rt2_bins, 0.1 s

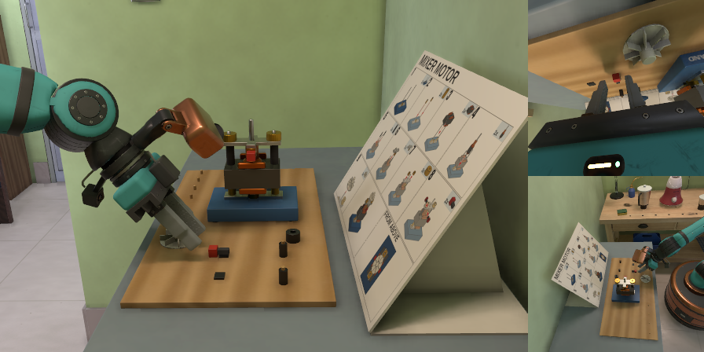R 621 159 45, 62 -6 -79, 9 100 0, 32. Camera 691 -532 379, 5 94 -34, 100 -6 -3

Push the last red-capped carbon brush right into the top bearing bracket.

0 129 128 128 128 128 128 181
